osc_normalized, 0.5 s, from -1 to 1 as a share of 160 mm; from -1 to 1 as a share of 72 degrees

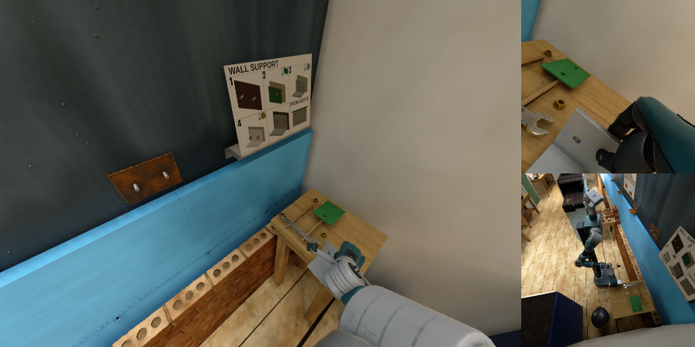R 225 -452 886, 14 -20 -97, 23 -95 23, 8, tips 15 36 124, 15 60 126, 4 59 126, -13 57 122, -27 57 109. Base. Head -32 40. Camera 122 -50 1543, 65 -40 -64, -53 -85 0

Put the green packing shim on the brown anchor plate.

[-0.001, 0.001, 0.316, 0.000, -0.002, 0.001, 0.35, -0.001, -0.058, 0.000, 0.027, 0.060, 0.000, -0.003, 0.061, 0.000, 0.000, 0.070, 0.001, -0.002, 0.077, 0.002, 0.000, 0.000, 0.000, 0.000, 0.000]
